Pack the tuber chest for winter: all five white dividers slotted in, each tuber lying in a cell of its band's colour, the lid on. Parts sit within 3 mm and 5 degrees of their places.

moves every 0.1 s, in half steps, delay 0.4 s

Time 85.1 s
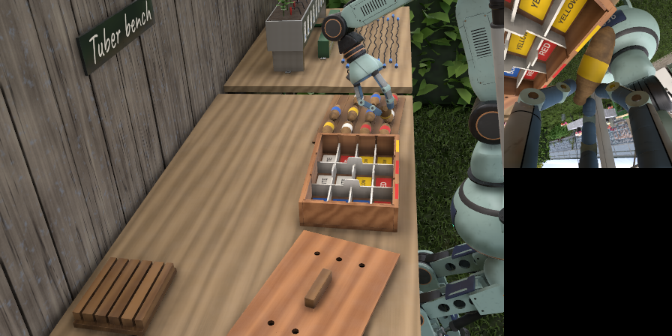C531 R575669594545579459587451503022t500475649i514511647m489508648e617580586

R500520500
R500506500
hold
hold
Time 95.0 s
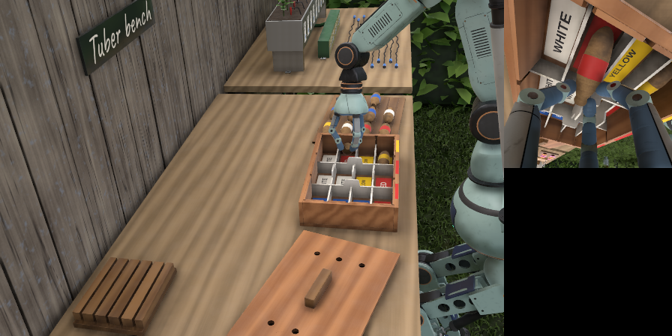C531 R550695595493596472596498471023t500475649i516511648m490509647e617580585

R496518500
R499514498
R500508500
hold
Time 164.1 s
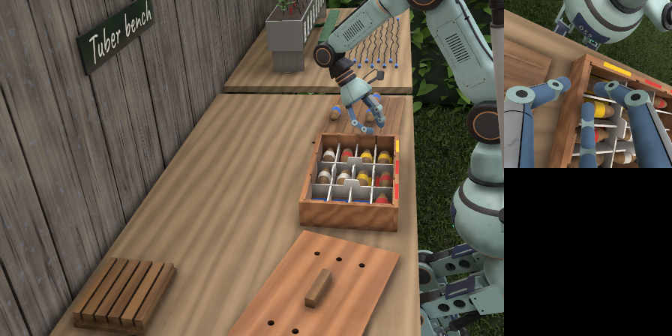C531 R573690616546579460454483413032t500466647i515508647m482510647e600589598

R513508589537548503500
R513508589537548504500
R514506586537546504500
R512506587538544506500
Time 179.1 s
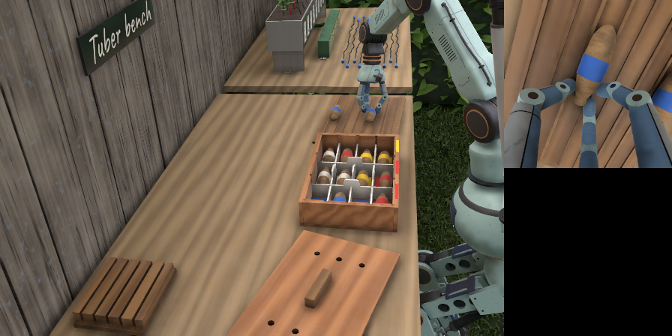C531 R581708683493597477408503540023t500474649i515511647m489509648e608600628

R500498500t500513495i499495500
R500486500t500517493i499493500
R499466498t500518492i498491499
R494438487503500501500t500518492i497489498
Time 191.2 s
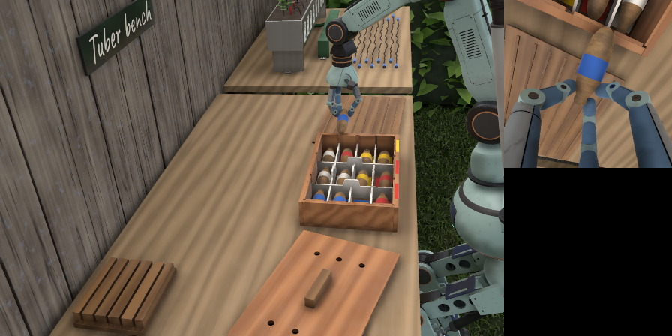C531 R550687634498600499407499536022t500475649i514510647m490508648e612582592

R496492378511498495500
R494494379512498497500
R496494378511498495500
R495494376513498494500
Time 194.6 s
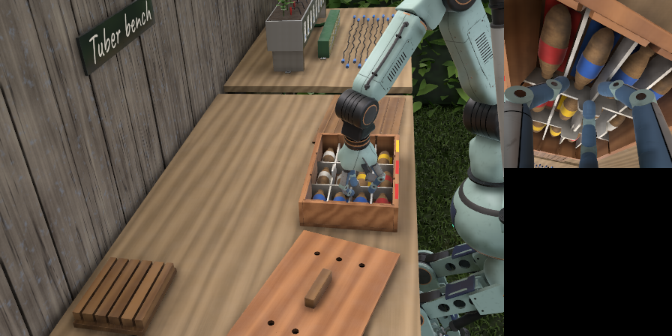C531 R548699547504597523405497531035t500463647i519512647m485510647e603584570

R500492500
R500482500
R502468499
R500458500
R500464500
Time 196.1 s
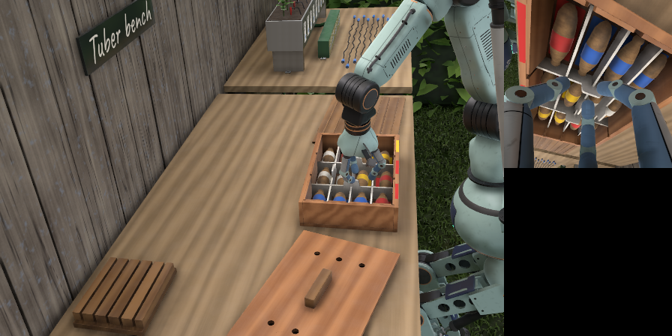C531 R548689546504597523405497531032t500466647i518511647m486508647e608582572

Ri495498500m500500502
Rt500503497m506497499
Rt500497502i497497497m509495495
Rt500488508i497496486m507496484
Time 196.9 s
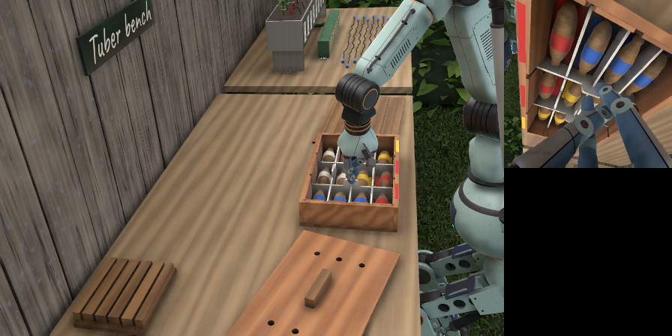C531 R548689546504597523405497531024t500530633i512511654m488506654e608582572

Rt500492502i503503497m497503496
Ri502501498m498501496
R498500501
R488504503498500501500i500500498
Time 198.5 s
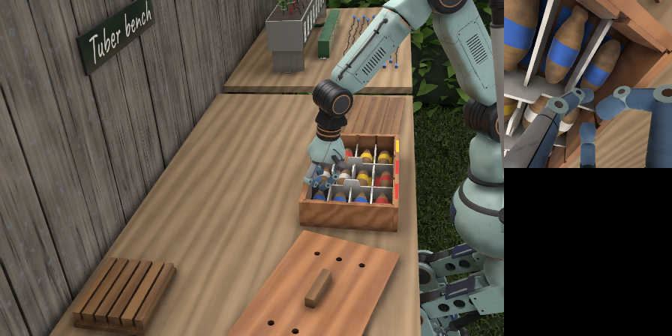C531 R525701553487599503403486521009t500500646i517509609m484509608e599586574

R502510499
R502508499
R500506500
R499504498
R500502496
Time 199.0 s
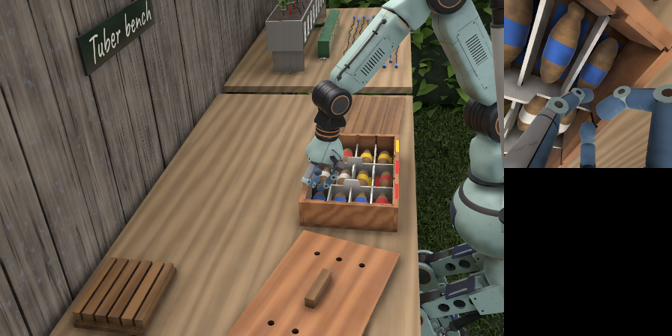C531 R524701553486599503403486521009t500500646i517509609m484509608e599586574

R499502494t500498502
R497502495
R498498496t500497502
R499494498t500496502
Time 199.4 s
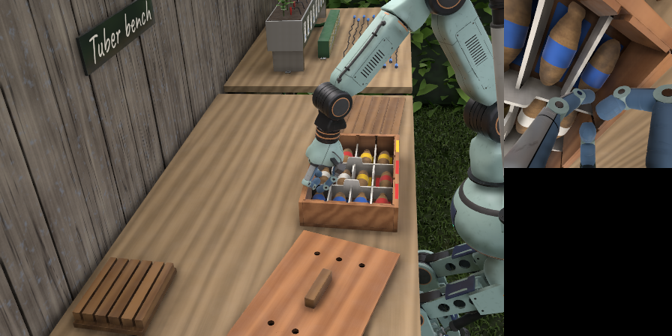C531 R524702553486599503403486521010t500502645i517509609m484509608e598587574

Rt500496502
R500496500t500499501
R500498500t500501500
Rt500502499
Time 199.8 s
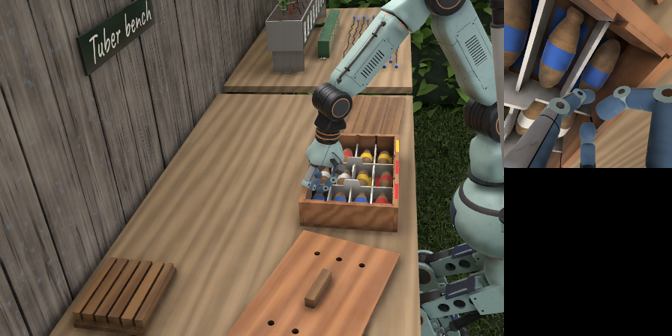C531 R524702552486599503403486521010t500501646i517509609m484509608e598587574

hold
R501492506
R503484516502496499500
R510484540508482498500
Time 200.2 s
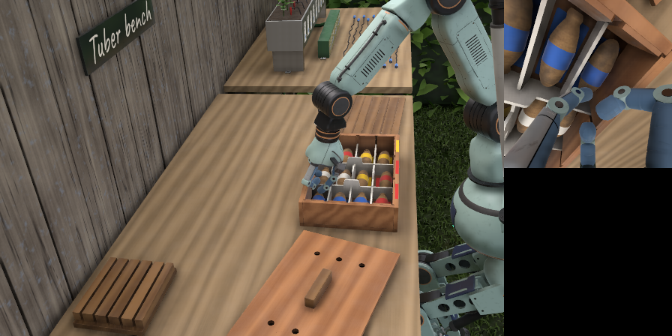C531 R524701552486599503403486521010t500499648i517509609m484509608e598586574

R515490564514466496500
R516494576517458494500
R519498582519454493500
R518502580518458491500
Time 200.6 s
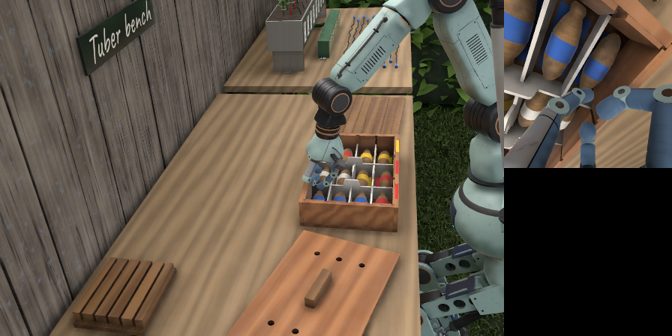C531 R525699556486599505402486515009t500500647i517509609m484509608e601585576

R516506572515464491500
R510510549510476493500
R507516523505490497500
R502512508
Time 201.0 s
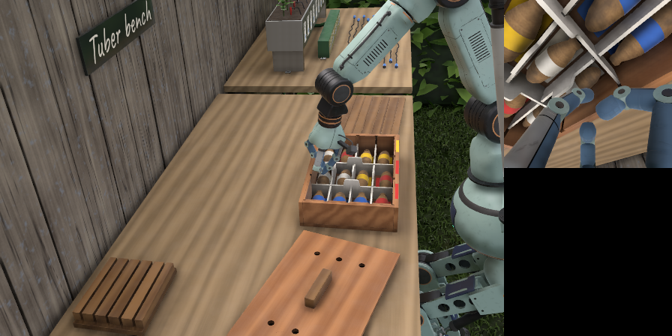C531 R529698572488599512402490485009t500500647i517509609m484509608e604584578

hold
hold
hold
R502502499
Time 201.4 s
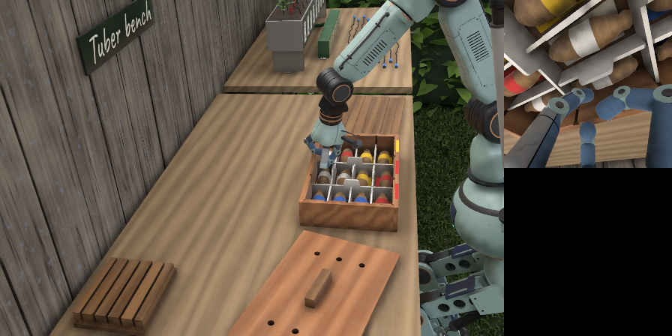C531 R531701581490598516405495469009t500500647i517509609m484509608e604584580

R502506499
R500506500
R499506498
hold
R500504496
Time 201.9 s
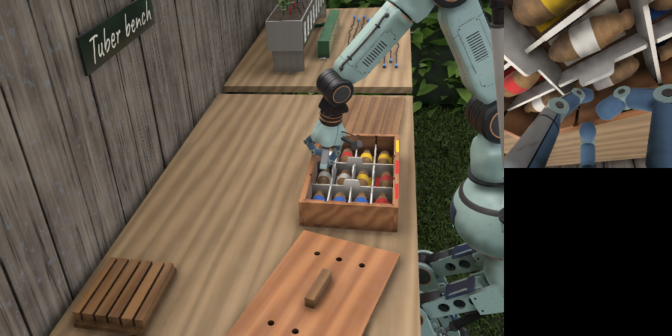C531 R531701581489598517405495470009t500500647i517509609m484509608e604584580

R497504495
R497502495t500498501
R498498496
R501494497
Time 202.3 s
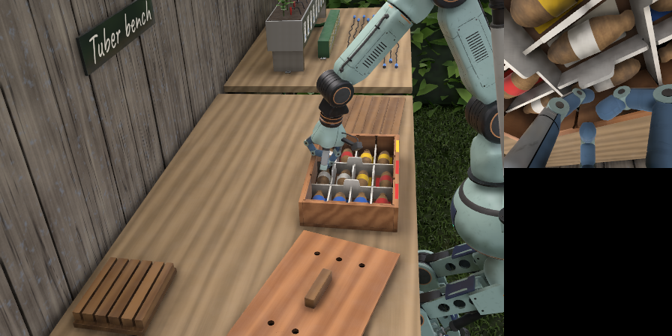C531 R531702581489598517405495470010t500501646i517509609m484509608e604584580

R502494499
hold
Rt500501500
hold
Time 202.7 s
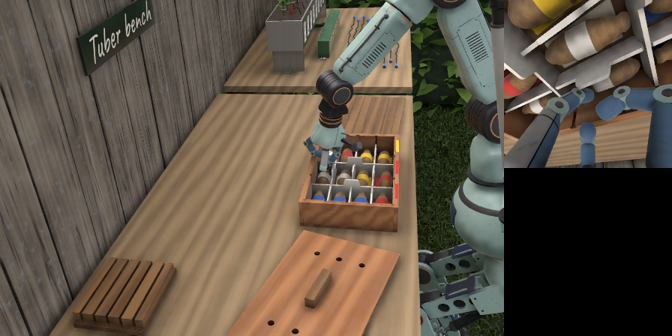C531 R530701580490598517405495470010t500500647i517509609m484509608e604584580

R500498500
R500484500
R502472499500506500500
R505472496499528503500
R508480494500548504500
R511486495502558504500
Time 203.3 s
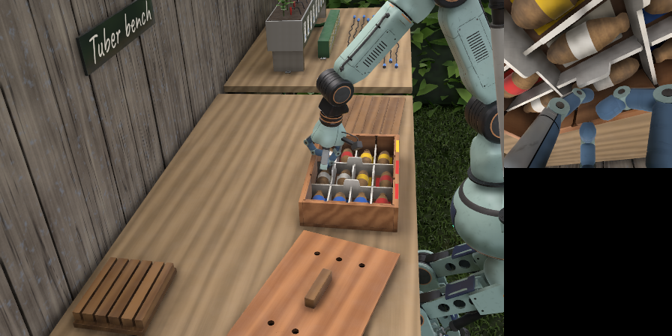C531 R531700580490598517405495470010t500500647i517509609m484509608e604584580

R511490495500560504500
R512494492499560507500
R514496491498562505500
R514498491498562505500
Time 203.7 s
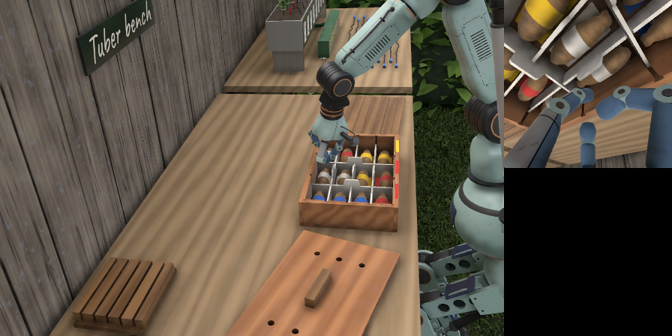C531 R532695579493598520400492501010t500500647i517509609m484509608e607583580

R514500491498560505500
R516502492498560505500
R514502493496560506500
R514502493494558507500
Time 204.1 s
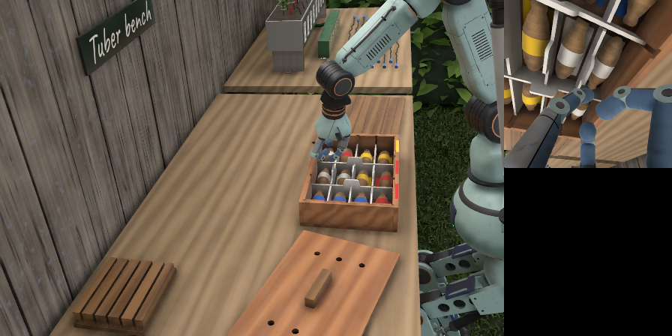C531 R535694578497598520409489540010t500500647i517509609m484509608e607583579

R514502493494558505500
R514502493494560505500
R514504493494560507500
R514504493494560507500
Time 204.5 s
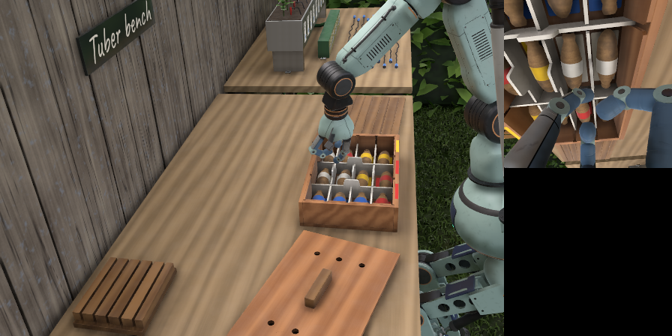C531 R539694576502598518442487580010t500500647i517509609m484509608e608582579

R514506493492560506500
R513506494492560506500
R513508494492558506500
R513512494492558506500
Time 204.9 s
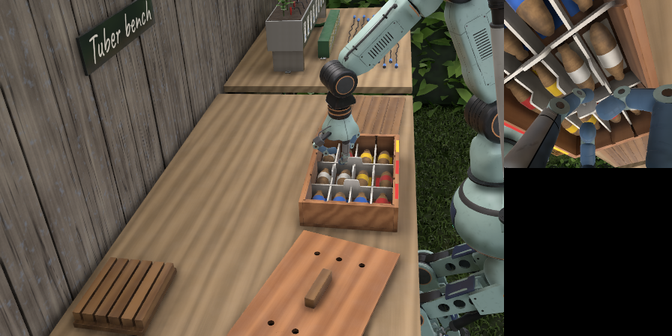C531 R542695574504599513478489597010t500500647i517509609m484509608e609582580

R513516494492556506500
R509522496494536505500
R504526498497516504500
R500518500
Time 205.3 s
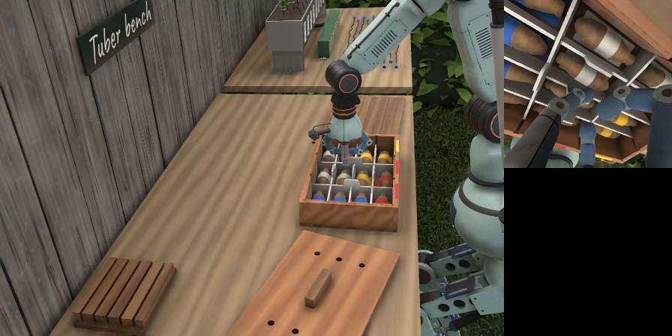C531 R545697572502600504530496595010t500500647i517509609m484509608e612581581

hold
hold
hold
R503504501
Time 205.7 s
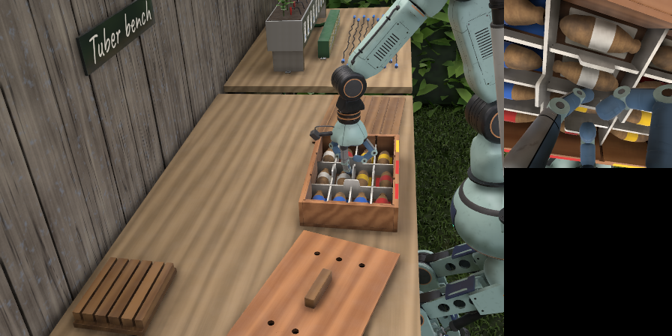C531 R546701572500600500546500589010t500500647i517509609m484509608e611581581

R504508503
hold
R499504503
R497504504
R495502504t500499500
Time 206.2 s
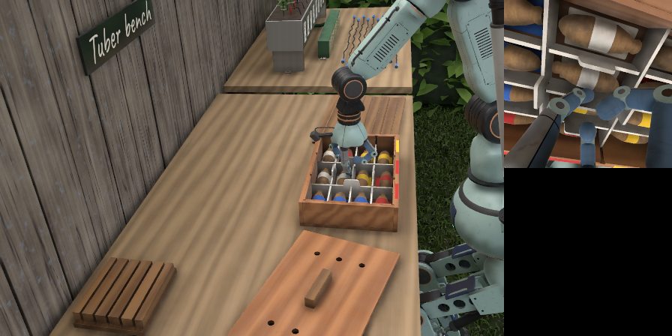C531 R546702572500600500546500589010t500500647i517509609m484509608e611581581

R497498504
R498494501
R500494500
hold
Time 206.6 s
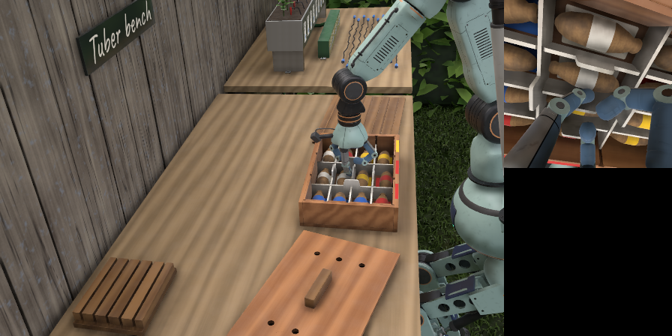C531 R546703572500600500546500589010t500501647i517509609m484509608e611581581

hold
hold
R500488500
R502470499
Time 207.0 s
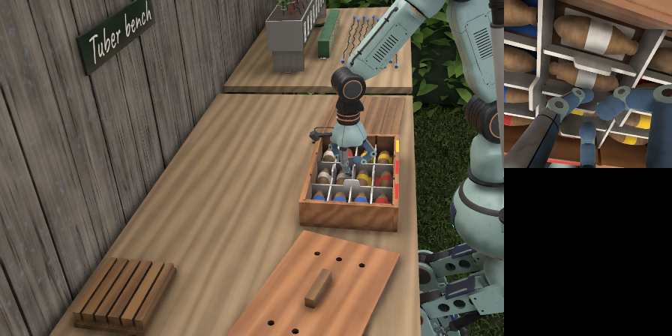C531 R546702573500600500546500589009t500500647i517509609m484509608e611581581

R503446496
R504430489506500499500
R516450468516500497500
R525490450522500494500
R518536463516500497500
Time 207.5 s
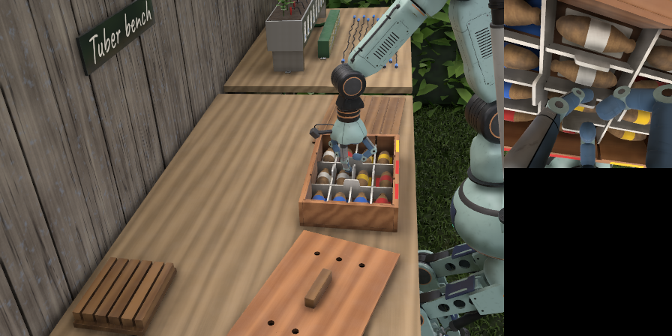C531 R546697573500600501546499589010t500500647i517509609m484509608e616580581

R505568487
R500560500
R500538500
R502522499
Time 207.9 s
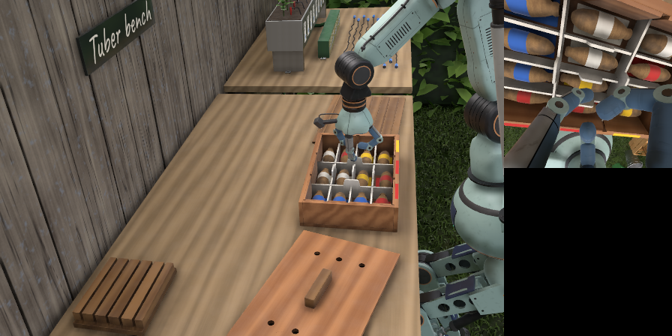C531 R549689567502599511546490588010t500500647i517509609m484509608e618579581

R500510500
hold
hold
R501502502
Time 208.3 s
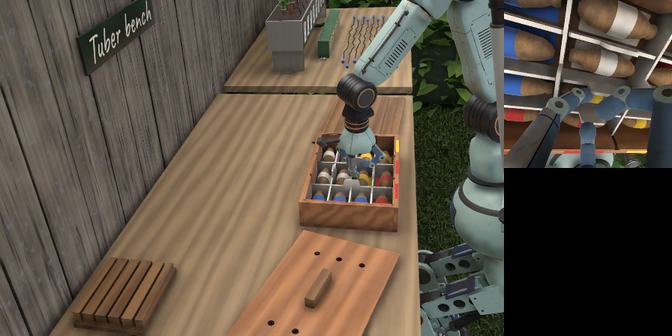C531 R550701565502599513546487588010t500500647i517509609m484509608e611581578

R501504502
R504504503
R504504505
R504498505
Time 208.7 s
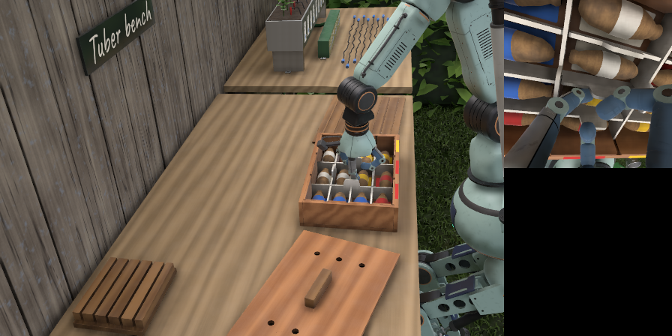C531 R550702565502599513546487588009t500500647i517509609m484509608e610581578

R503494501
R500494500
hold
hold
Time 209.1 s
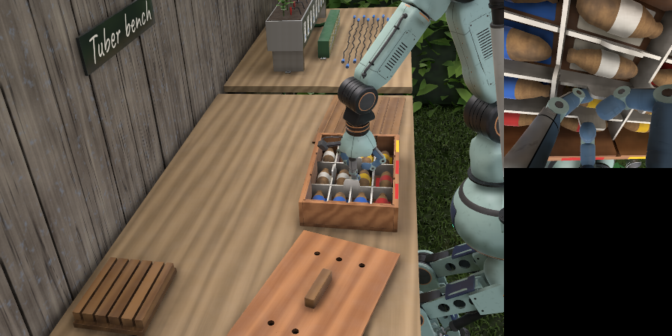C531 R551703566502599513546487588009t500500646i517509609m484509608e610581578

hold
R500490500
R504476498502498499500
R521464497504494494500
R539458493506486488500
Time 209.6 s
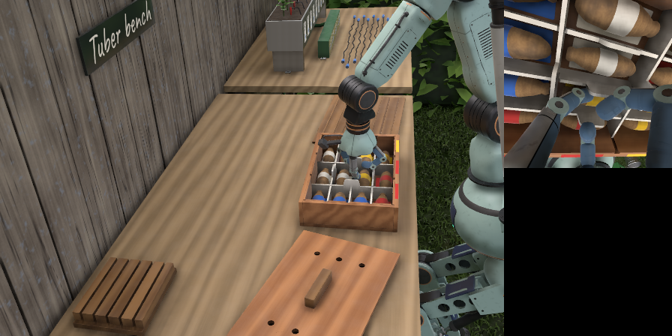C531 R551702566502599513546487588009t500500647i517509609m484509608e611581579

R563470488508476479500
R582492486509470472500
R574518487508474474500
R551536491505484482500
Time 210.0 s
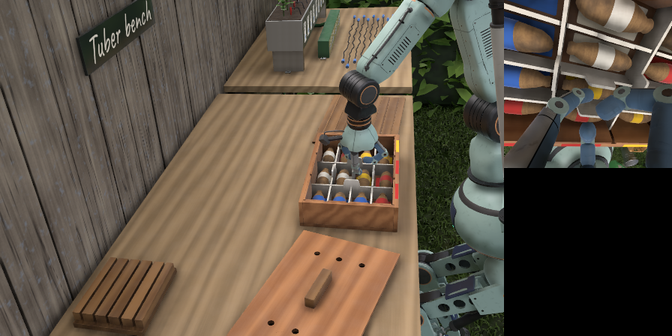C531 R553697566504599515544485589009t500500647i517509609m484509608e615580579

R526536494502492490500
R508528498
R500516500
hold
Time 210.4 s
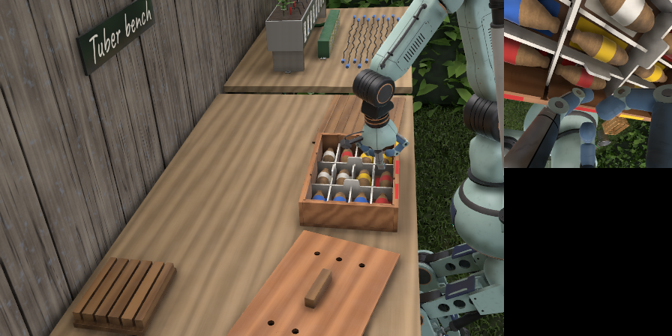C531 R570696563517596523521474594009t500500647i517509609m484509608e617579579

hold
hold
R500502500
R500506500499502503500
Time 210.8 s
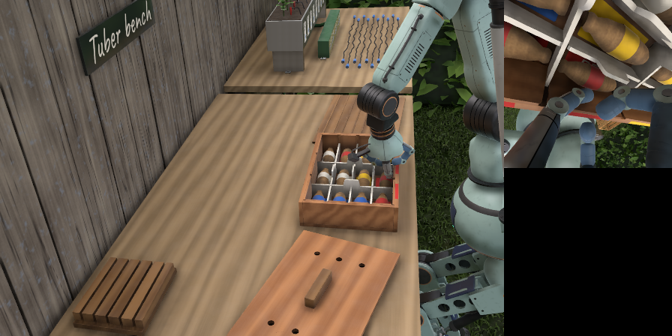C531 R572701563519595524518472594009t500500647i517509609m484509608e614580578

R498506501
R499504503
R499504503
R497504504
R495504504
